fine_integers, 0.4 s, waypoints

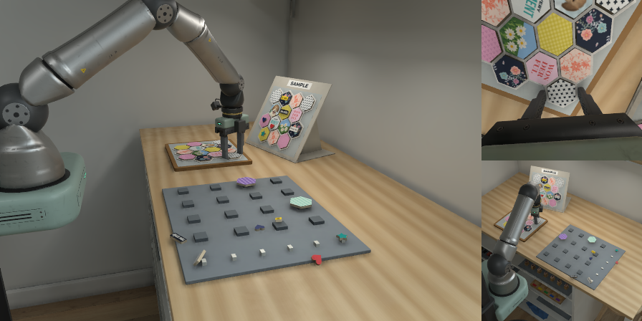R 586 234 848, 0 0 -100, 87 50 0, 59. Camera 264 -940 1230, 27 91 -32, 96 -29 0
58635,23356,84752,15763,27140,29,5923

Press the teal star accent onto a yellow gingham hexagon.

58646,23310,85138,15746,27122,42,6423
